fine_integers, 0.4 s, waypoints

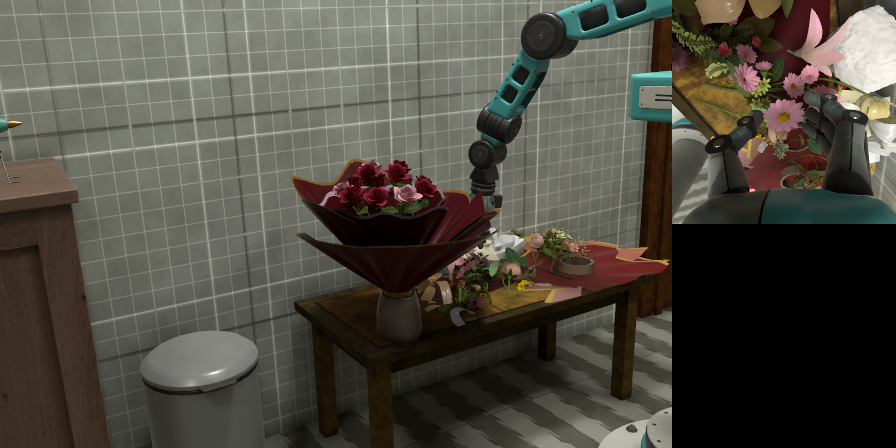R 541 207 126, 13 5 -99, 95 -29 11, 43, tips 0 -29 122, 19 27 123, 0 29 123, -19 27 123. Camera -714 1235 604, 86 -43 -25, -46 -89 -6
54148,20734,12611,24804,18480,2114,4274,0,-2898,12175,1934,2677,12267,0,2856,12348,-1934,2669,12265

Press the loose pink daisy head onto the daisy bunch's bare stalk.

54152,20699,16422,24807,18483,2082,3944,0,-2755,12157,1935,2702,12267,0,2629,12326,-1935,2694,12265
